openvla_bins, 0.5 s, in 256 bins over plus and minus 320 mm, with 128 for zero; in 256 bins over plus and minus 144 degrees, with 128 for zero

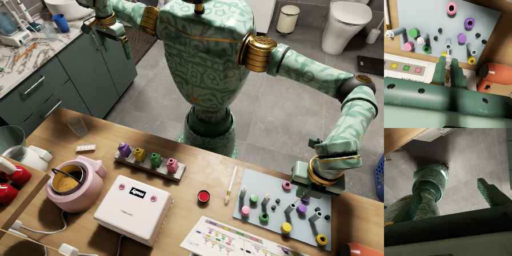R -304 -311 918, 4 61 79, -84 -41 36, 110. L 316 186 638, 4 62 78, 94 25 -25, 11. Base. Camera 805, -4 -61 -79

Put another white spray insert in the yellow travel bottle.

128 128 128 128 128 128 255 97 116 133 128 128 128 1 128 128 128
